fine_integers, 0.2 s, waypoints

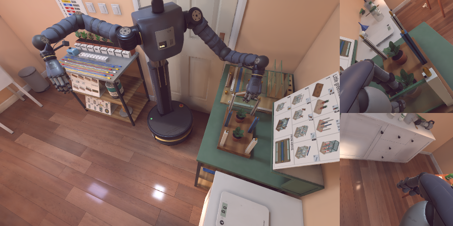R 160 -620 358, 0 0 -100, 100 0 0, 96, tips 15 -12 123, 21 106 124, 4 106 125, -13 107 122, -28 104 102. L 611 281 158, 3 -9 -100, -69 72 -8, 1, tips 15 -37 124, 24 -53 126, 7 -54 125, -10 -43 56, -22 -42 50. Base. Camera 1031 -376 913, -58 22 -79, 44 89 -8
16023,-62044,35759,-22183,-22231,22,9600,1496,-1209,12305,2111,10569,12423,396,10635,12531,-1254,10672,12161,-2815,10438,10222,61118,28080,15827,11699,-29013,1452,114,1469,-3747,12416,2410,-5323,12552,694,-5398,12516,-1000,-4305,5587,-2180,-4176,5048,0,0,0

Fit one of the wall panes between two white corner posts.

16044,-62021,35778,-22182,-22230,23,9600,1492,-1200,12307,2113,10562,12425,393,10631,12533,-1256,10666,12164,-2816,10434,10224,61125,28069,15760,11697,-29010,1451,686,1469,-3447,12416,2410,-5723,12552,694,-5798,12516,-1033,-4246,5614,-2106,-4096,5114,7,0,-2
